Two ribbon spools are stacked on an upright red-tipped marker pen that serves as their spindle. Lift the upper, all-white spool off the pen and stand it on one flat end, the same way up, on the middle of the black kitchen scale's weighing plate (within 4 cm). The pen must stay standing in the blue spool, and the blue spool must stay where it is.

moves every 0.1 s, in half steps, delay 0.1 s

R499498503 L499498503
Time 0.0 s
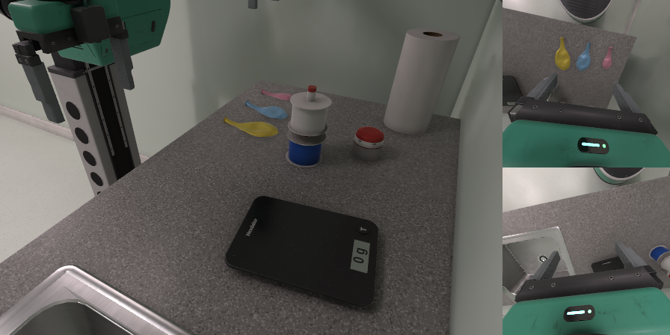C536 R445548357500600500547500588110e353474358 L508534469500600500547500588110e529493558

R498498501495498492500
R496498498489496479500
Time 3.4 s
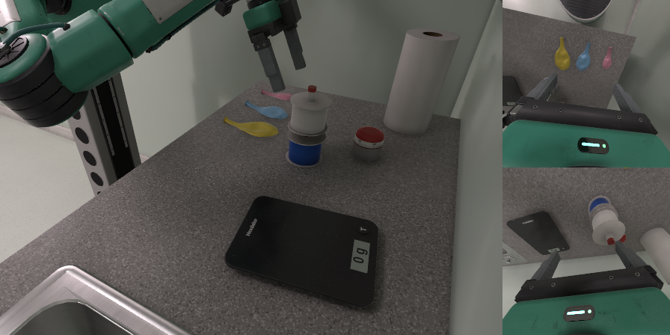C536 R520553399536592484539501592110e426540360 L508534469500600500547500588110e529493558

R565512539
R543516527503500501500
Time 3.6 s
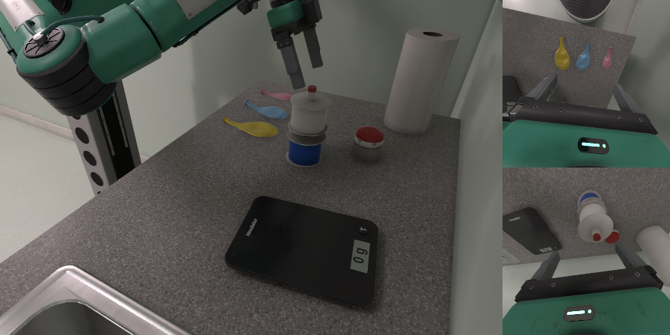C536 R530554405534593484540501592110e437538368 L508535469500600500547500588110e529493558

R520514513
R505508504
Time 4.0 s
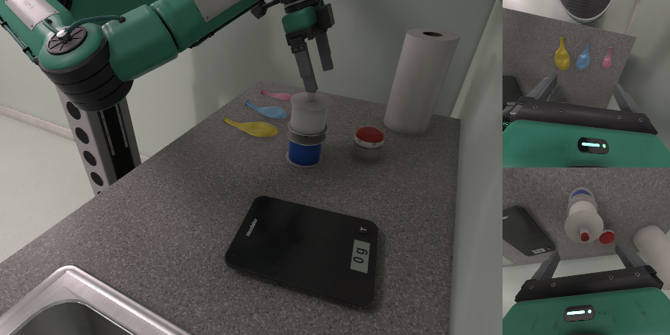C536 R533556406534593485540500592110e439539370 L508534469500600500547500588110e529493558

hold
R498498501
hold
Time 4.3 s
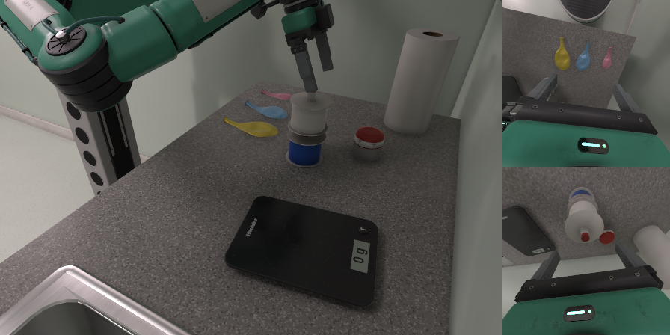C536 R533556406534593485540500592110e439539370 L508534469500600500547500588110e529493558

hold
R497496502
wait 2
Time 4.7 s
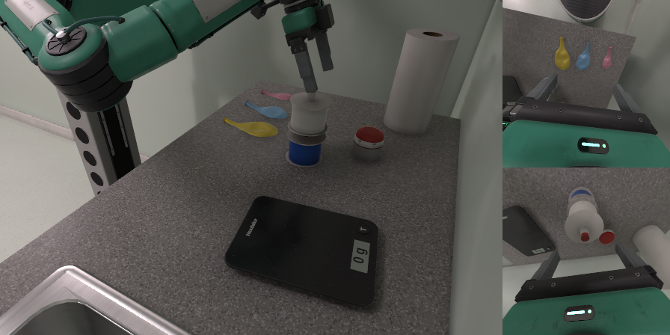C536 R533556406534593485540500592110e439539370 L508534469500600500547500588110e529493558

hold
R496512500
R496528500
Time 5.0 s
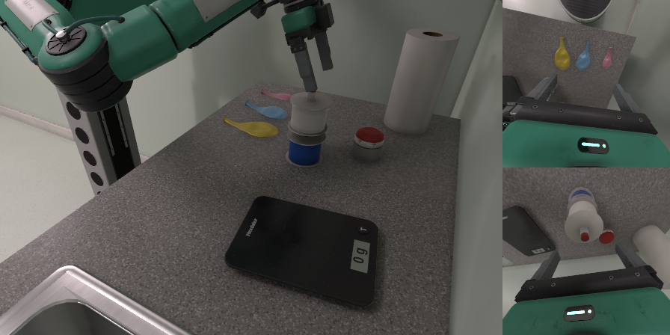C536 R533556406534593485540500592110e439539369 L508534469500600500547500588110e529493558

R496548500
R495560503e493538504
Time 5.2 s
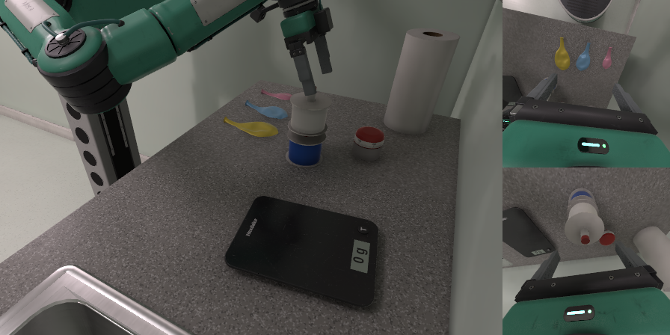C536 R533560406534593485540500592110e438541369 L508534469500600500547500588110e529493558

R495560503
R495552503
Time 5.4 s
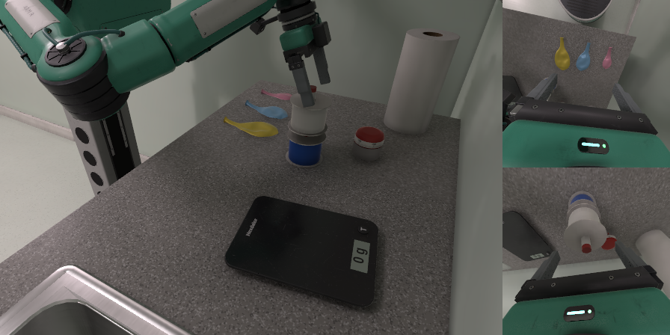C536 R533565406534593485540500592110e437544369 L508534469500600500547500588110e529493558

R497536502
R497522502500500500460
